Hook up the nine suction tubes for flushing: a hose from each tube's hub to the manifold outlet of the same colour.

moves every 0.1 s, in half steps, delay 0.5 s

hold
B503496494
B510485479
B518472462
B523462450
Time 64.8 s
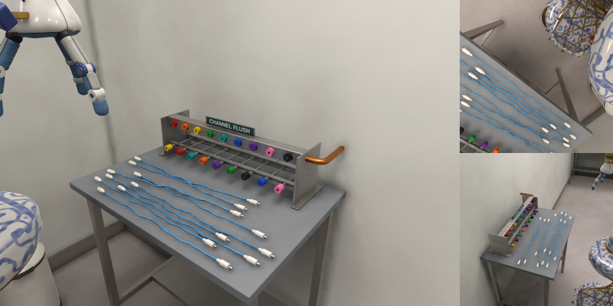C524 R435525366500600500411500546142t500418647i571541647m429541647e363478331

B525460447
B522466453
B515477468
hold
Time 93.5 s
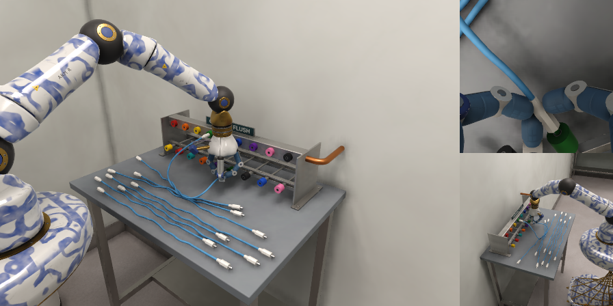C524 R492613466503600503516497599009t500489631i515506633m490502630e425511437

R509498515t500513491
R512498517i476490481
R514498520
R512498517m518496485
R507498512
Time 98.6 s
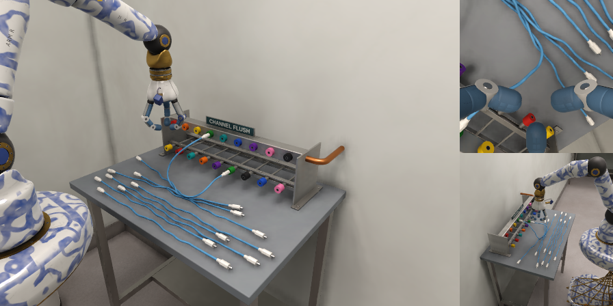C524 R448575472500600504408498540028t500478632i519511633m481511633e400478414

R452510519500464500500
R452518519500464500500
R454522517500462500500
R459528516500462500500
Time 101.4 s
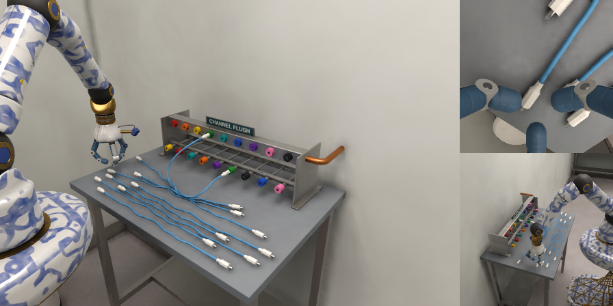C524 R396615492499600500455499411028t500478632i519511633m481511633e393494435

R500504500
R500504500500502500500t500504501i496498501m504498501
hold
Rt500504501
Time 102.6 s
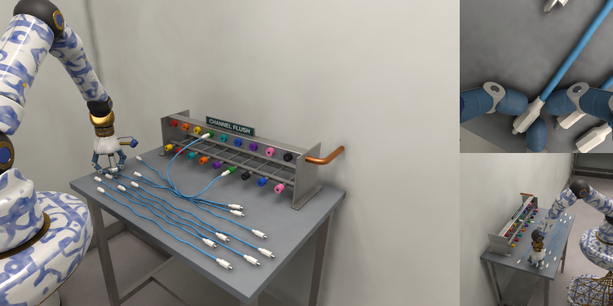C524 R394624492500600500452500412016t500483632i514508632m486508632e392499440

Ri497497498m505497497
Rt500504498
hold
hold
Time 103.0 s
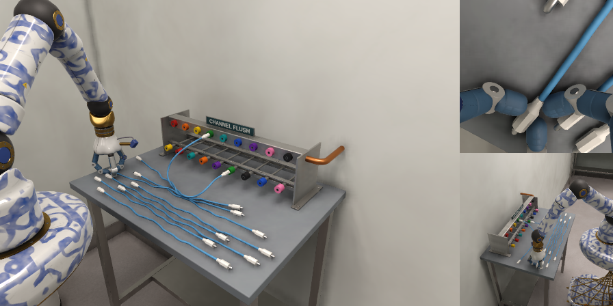C524 R394624492500600500452500412014t500483632i512507631m487508631e392499440

Rt500506498i495497497m505495497
Ri495496497m505495496
hold
Ri496496497m506495496
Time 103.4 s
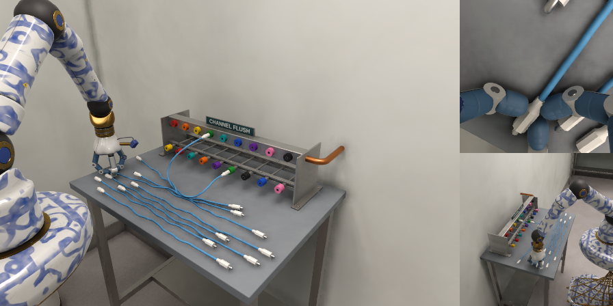C524 R394624492500600500452500412011t500484631i510506630m490508631e392499440

hold
hold
R502482499
R507462498500502500500
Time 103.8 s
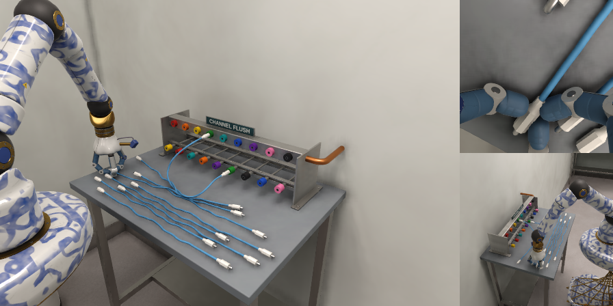C524 R394624492500600500452500412010t500484631i509506630m490508631e392499440

R523444500500512500500
R537438501500522500500
R541442500500530500500
R540446498500536500500
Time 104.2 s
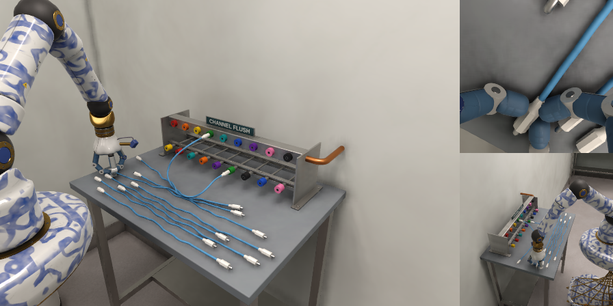C524 R394624492500600500452500412009t500484631i508506630m492508630e392499440

R536448497500536500500e495478478
R534450496500536500500e493480480
R530448495500536498500i497497498m503495498e497480479
R530446495500538498500e500480477
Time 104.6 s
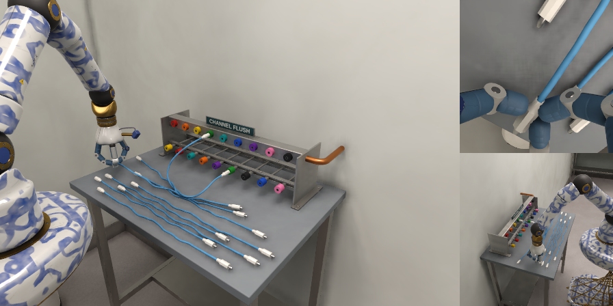C524 R399614492500600501445501417008t500484632i508506630m492507630e394493434

R528446495500538500500e499482479
R528448495500536500500
R533450494500536500500
R534452494500536500500
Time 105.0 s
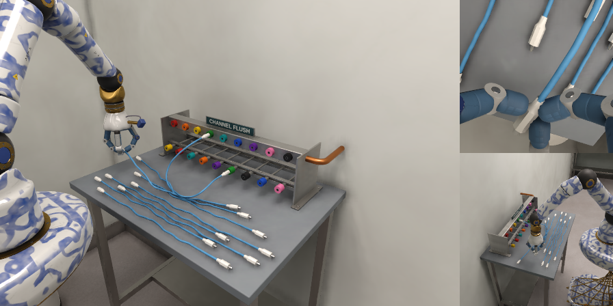C524 R407602491500600501425501434008t500484632i508506630m492507630e394488429

R543464492500536500500
R550482490500536500500
R549506492500536500500
R547528493500536500500
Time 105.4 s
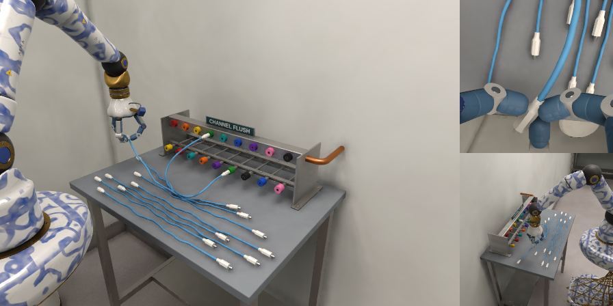C524 R413591490501600502409502458008t500484632i508506630m492507631e394484424

R541544494500538500500
R534548494500538498500
R533550494500536498500
R532550496502536500500
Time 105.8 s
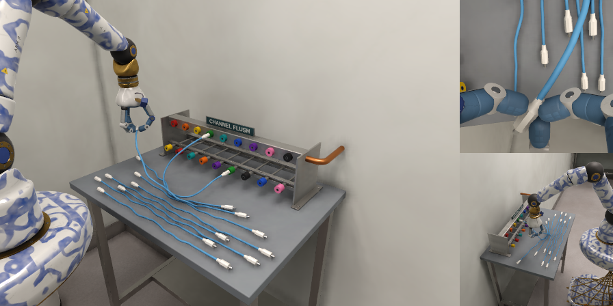C524 R422583489501600502401501484008t500484632i508506630m492507631e395482421

R533550498502536500500e507528529
R535548499502536500500
R536546503502536499500
R544544505502536499500
